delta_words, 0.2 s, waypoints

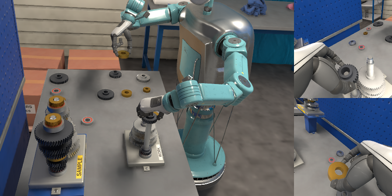R -48 618 1238, 22 91 -36, -85 0 -53, 29, tips 15 16 124, 16 76 125, 6 45 63. L 73 670 864, 2 91 42, 100 0 -5, 30, tips 14 -16 124, 14 -76 125, 6 -45 63. Base. Camera 879, 5 57 82, 100 -10 0

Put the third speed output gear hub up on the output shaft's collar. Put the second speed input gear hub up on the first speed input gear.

R right 0 close 15t502525495i502475493m500499501 L down 19 tipaway 0 close 15t503472493i504528492m500500500 B500500500
